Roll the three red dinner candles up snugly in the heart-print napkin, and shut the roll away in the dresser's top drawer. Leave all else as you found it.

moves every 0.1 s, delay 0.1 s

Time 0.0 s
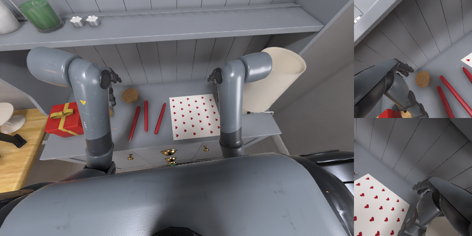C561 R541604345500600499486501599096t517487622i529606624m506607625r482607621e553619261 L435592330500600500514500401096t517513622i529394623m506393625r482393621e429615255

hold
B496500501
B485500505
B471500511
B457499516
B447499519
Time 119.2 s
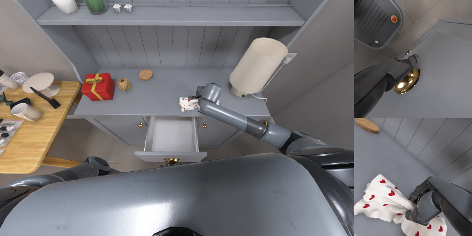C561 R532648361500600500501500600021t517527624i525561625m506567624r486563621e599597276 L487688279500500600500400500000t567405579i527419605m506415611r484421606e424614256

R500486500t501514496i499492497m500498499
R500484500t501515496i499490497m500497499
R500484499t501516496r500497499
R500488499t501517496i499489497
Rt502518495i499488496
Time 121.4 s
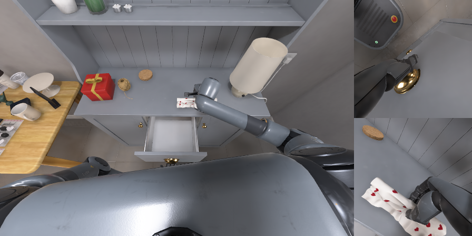C562 R525639355500600495501505600018t516528624i525561625m506564624r486564622e597597278 L487688279500500600500400500000t567405579i527419605m506415611r484421606e423614256

R467494475492500500500
R468494475492499500500
R468494475493500500500
R467494475493500500500
R468494475493500500500
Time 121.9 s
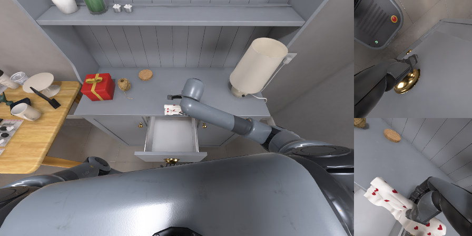C562 R507636341500598481501519598018t516528624i525561625m506564624r486564622e586602283 L487688279500500600500400500000t567405579i527419604m506415611r484421606e424614256

R469499473492499500500
R472505472493499500500e479507503
R479513471494500500500e487507497 Li500501500
R486521471496500500500
R491528472497500500500
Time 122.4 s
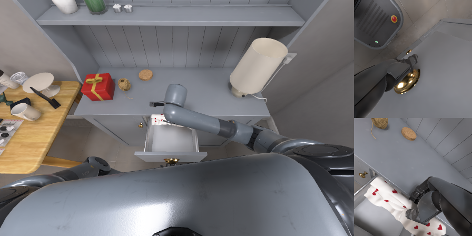C562 R492638326500595469500531595018t516528624i525561625m506564624r486564622e575607285 L487688279500500600500400500000t567405579i527419604m506415611r484421606e424614256

R495533475498500500500
R498538483
R499543491499500501500 Li500500501
R499545496
R499546499e500503495
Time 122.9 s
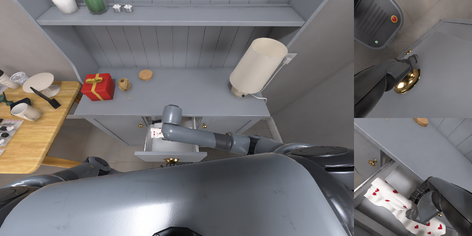C561 R489657315500594466500534594018t516528624i525561625m506564624r486564622e575611278 L487688279500500600500400500000t567405579i527419605m506415611r484421606e424614256

R499545500500500500500e498502497
R500545501e496503496 Li500500499
R500543504501500500500e493503497
R501542507502500500500e492503499
R500536512503500501500
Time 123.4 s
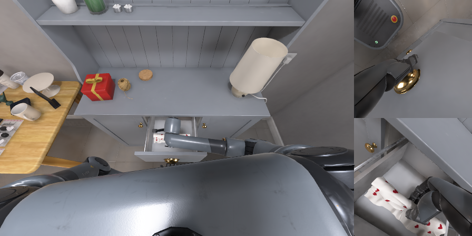C562 R489681315501594466500534594018t516528624i525561625m506564624r486564622e573612275 L487688279500500600500400500000t567405579i527419605m506415611r484421606e424614256

R500532517503500501500
R500528520504500500500
R500526520504500500500
R500523515504501500500
R500519508504501500500
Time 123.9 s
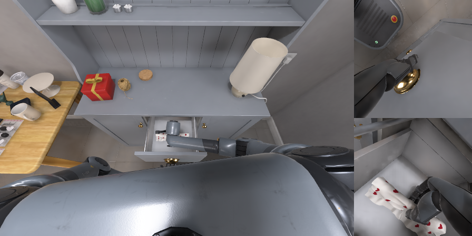C562 R489699323501596470500530596018t516528624i525561625m506564624r486564622e566613277 L487688279500500600500400500000t567405579i527419605m506415611r484421606e424614256

R499515499505500501500
R500512492505500501500
R500509488504500500500
R500508487503500500500e500502495
R500510491
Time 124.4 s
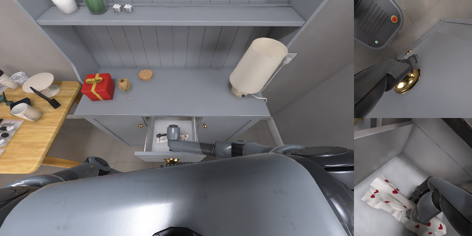C561 R489707323500597478500522597018t516528624i525561625m506564624r486564622e563615274 L487688279500500600500400500000t567405579i527419605m506415611r484421606e424614256

R503513492
R502509494 Lm500499503
Lm500499504
hold
Lm500498505
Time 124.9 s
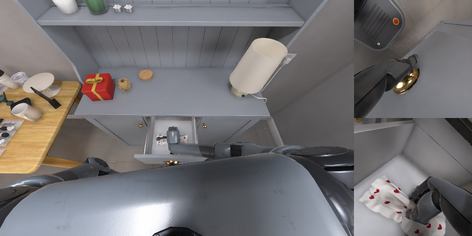C561 R489710322499598480500520598018t516528624i525561625m506564624r486564622e562615274 L487689277501502600500400502000t567405579i527419604m506417608r484421606e423614255

hold
Lm500497506
Lm500496506
Lm500496506
Lm500495506
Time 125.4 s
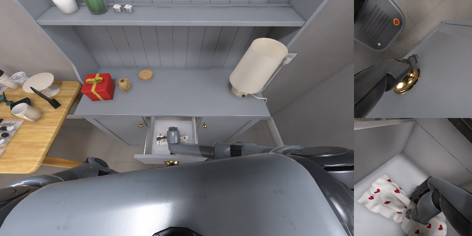C561 R489710321499598480500520598018t516528624i525561625m506563624r486564622e562615273 L487689276501503600500400503000t567405579i527419604m506417609r484421606e423614255

Lm500495506
Lm500494506
Lm500494506
Lm500493506
hold
R501503496 L500498510m500492506
R501503498496500499500 L500498508
R500502499494500500500 L500498506m500492506
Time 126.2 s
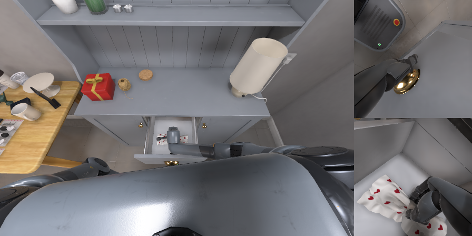C561 R489711321500598479500521598018t516528624i525561625m506563624r486564622e562615274 L487688276501503600500400503000t567405579i527419604m506417610r484421606e423614255

R498500503494500500500 L500499504m500492505
R499500504495500500500t503523493 L500500500
Rt502515496i499492497m500498499r500498499 Lr500501499
Rt501506499i500500499m500501501r500500499 Lm500494502
Rt500501500i500504500m500502501r500501500
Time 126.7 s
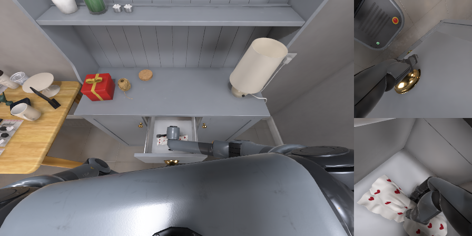C562 R489711321500596471501529596017t516528624i525561625m506563624r486563621e560615275 L487688276500500600500400500000t567405579i527418605m506415613r484420606e424614255

Rr500501500 Lm500494501
Ri500503500r500501500 Li500502499
Rt500498499i500504499m500503500r500503500 Lm500495500r500502499
R500499500t500498500i500503500m500502500
Ri500501500 Lm500497500
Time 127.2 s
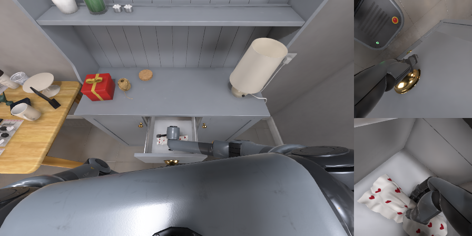C562 R489711321500596471501529596021t517528623i525567624m506566625r486566621e560615275 L487688277500500600500400500000t567405579i527419605m506412613r484421605e424614255

Lm500498500
Rt500497500i500502500m500503500r500502500 Lm500499500
Lm500500499
R500499500r500502500 Lm500501499
L500500499m500502499
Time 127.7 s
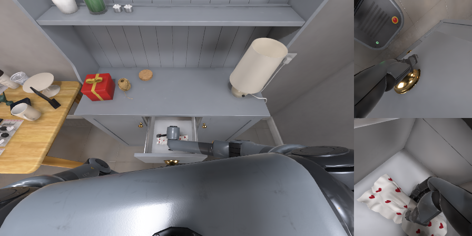C562 R489711321500596471501529596028t516525624i526569625m506569625r485569621e560615275 L487688277500500600500400500000t567405579i527419605m506412612r484422605e424614255

Rt500497500i500503500m500503500r500503500 Lm500503500
Lm500503500
Ri500502500m500502500 Lr500500501
hold
Rt501498500i500501500m500501500r500501500
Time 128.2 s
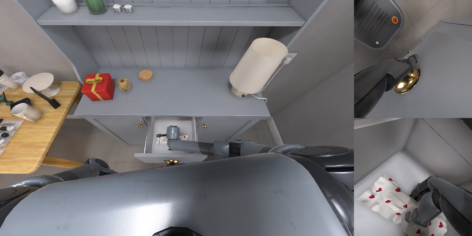C562 R489710322500596471501529596034t516522624i526572625m506572625r485572621e561615275 L487688277500500600500400500000t567405579i527419604m506415611r484422606e424614254

R499499499
R500495500499500500500 Lr500500499
R501487500498500500500
R502479501497499500500
R501476500497499500500
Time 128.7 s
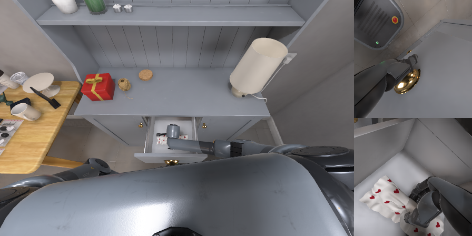C562 R489707321500595469500531595036t517520624i526573625m506573625r485573621e562615275 L487688277500500600500400500000t567405579i527419604m506415611r484421605e424614254

R501473497497500500500e513496504
R501468490e516497501
R501463485e517498497
R501458483e516498495 Li500500499r500499500
R502454486e515496497 Li500499500
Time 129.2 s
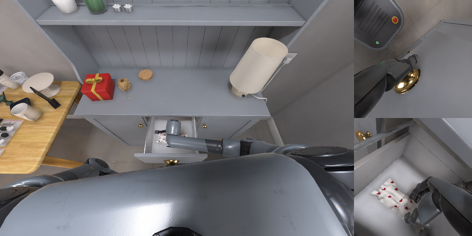C562 R490689317499594466500534594036t517520624i526573625m506573625r485573621e570613276 L487688277500500600500400500000t567405579i527419604m506415611r484421605e424614254

R503449492e513495501 Li500499500
R504447497e511495504 Li500501500
R506445500e509495506 Li500501500
R510447503e509493508
R517451511500500499500
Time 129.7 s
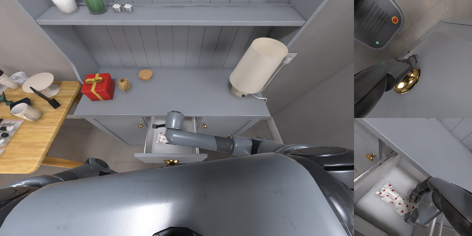C562 R492661315499594467500533594036t517520624i526573625m506573625r485573621e577610276 L487688277500500600500400500000t567405579i527419605m506415611r484421605e424614255

R525459520501500499500 Lr500501500
R533468528502500499500
R537476531503500500500
R538479532503500500500 Lr500500501
R534481529503500500500
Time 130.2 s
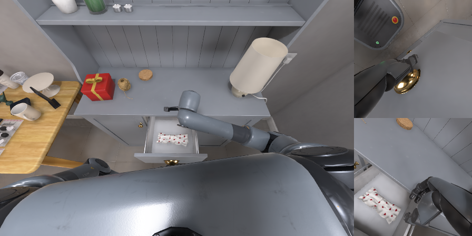C562 R507643328499595470500530595036t517520624i526573625m506573625r485573621e587604279 L487688277500500600500400500000t567405579i527419605m506415611r484421605e424614254

R526485523e516486503
R516491515501500499500e511489503
R507496507e505495502 Lr500500499
hold
hold
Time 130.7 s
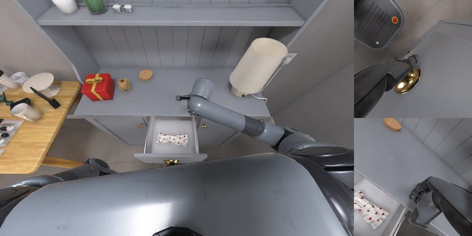C562 R517638337500596472500528596036t517520624i526573625m506573625r485573621e595598280 L487688277500500600500400500000t567405579i527419605m506415611r484421606e424614254

hold
hold
hold
hold
Lr500501500
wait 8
L500500513
L500500527
L500499540
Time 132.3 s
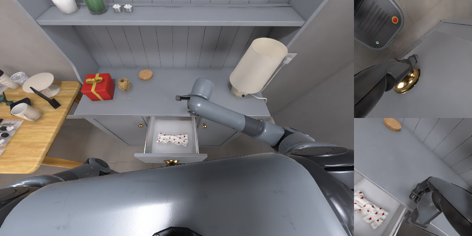C561 R517638337500596472501528596036t517520624i526573625m506573625r485573621e595598280 L487688278500500600500400500000t567405579i527419605m506416610r484422606e424614255

R500500501 L500499547r500499500
L500499549
L501499549
L501499548m500499502e503491521
L500499548e504490521
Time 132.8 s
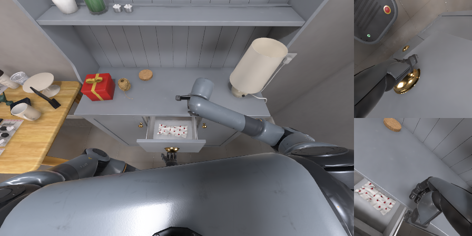C561 R517638337500596472501528596036t517520624i526573625m506573625r485573621e595598280 L487688299500501600500400501000t567405579i527419605m506416610r484421605e423610264

L500499548
L500499548m500499502
L501499547
L501499545
L500499536m500498502
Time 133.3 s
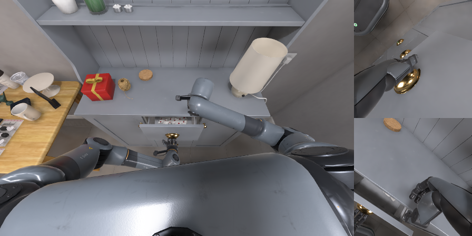C561 R517638337500596472501528596036t517520624i526573625m506573625r485573621e595598280 L487689323500500600500400500000t567405579i527419605m506416611r484421605e425606273

L500499527
L500500521
L500499518
L500499518m500498501
L500499517
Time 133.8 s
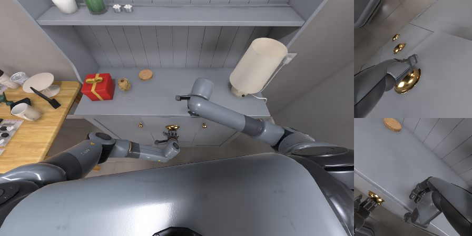C561 R517638337500596472501528596036t517520624i526573625m506573625r485573621e595598280 L487689336500500600500400500000t567405579i527419605m506415611r484421605e428605276

L500500510m500499500
Lr500501500
Lm500499500
hold
hold
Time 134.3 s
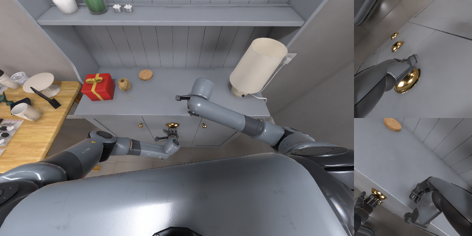C561 R517638337500596472501528596036t517520624i526573625m506573625r485573621e595598281 L487688340500500600500400500000t567405579i527419605m506414611r484421606e429604278

Lm500500501
L500500501
L500504499m500500502
L500510497
L500516497
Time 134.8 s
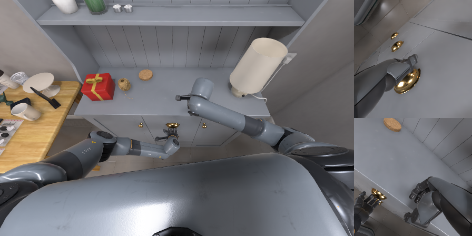C561 R517638337500596472501528596036t517520624i526573625m506573625r485573621e595598280 L487689340500500600500400500000t567405579i527419605m506415610r484421606e429604277

L500519497
L499515488m500501499e508505494
L499510477e500504494
L500505469
L500502465
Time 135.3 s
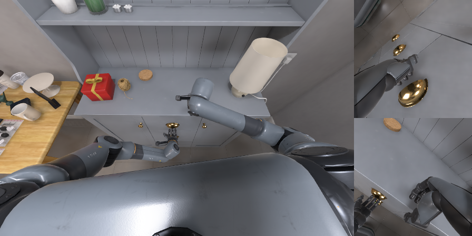C562 R517638337500596472501528596036t517520624i526573625m506573625r485573621e594598280 L487697335500500600500400500000t567405579i527419605m506415611r484421606e433608273

L499500469
L499500477
L500500487
hold
hold
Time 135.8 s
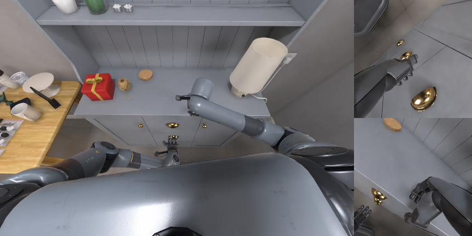C561 R517638337500596472501528596036t517520624i526573625m506573625r485573621e595598280 L487697321500500600500400500000t567405579i527419605m506416611r484421606e430610269

hold
hold
hold
hold
hold
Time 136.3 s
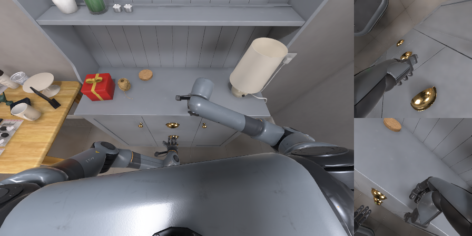C561 R517638337500596472501528596036t517520624i526573625m506573625r485573621e595598280 L487697321500500600500400500000t567405579i527419605m506416611r484421606e430610269

hold
hold
hold
hold
hold
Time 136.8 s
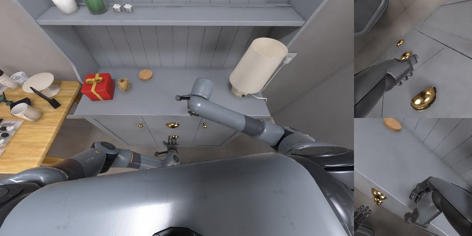C561 R517638337500596472501528596036t517520624i526573625m506573625r485573621e595598280 L487697321500500600500400500000t567405579i527419605m506416611r484421606e430610269

done
